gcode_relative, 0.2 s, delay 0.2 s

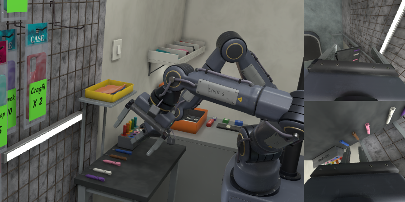R 556 -3 88, 71 5 -71, 24 92 30, 24. L 372 432 290, 50 -2 -87, 86 7 50, 110. Base. Camera -66 1416 713, 36 -89 -28, -91 -40 10

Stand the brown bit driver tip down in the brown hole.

T1 G91 G1 X8.5 Y5.5 Z-18.5 A-5.2 B-0.3 C4.8 S24.5
